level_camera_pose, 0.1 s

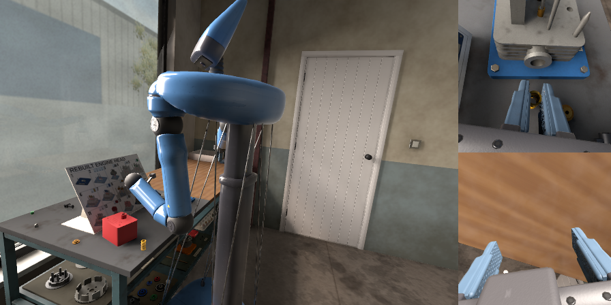R -61 370 1817, -1 100 6, -31 -6 95, 94. L -330 481 1071, 33 71 62, 88 0 -47, 16. Base. Camera 527, 1 17 99, 100 -8 0
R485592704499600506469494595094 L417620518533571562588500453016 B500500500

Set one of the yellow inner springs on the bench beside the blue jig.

L417623518533571563588500453000
